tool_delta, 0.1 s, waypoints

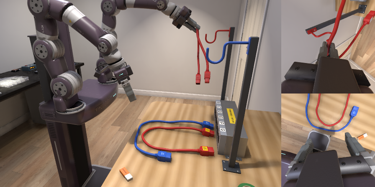R -54 304 761, 34 94 7, 22 -1 -98, 94. L 290 68 1059, 82 58 -2, -51 74 44, 11. Base. Camera 540, -1 37 93, 100 3 0

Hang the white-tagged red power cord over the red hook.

R500501500499500500500 L500498501500500499489 B500500500
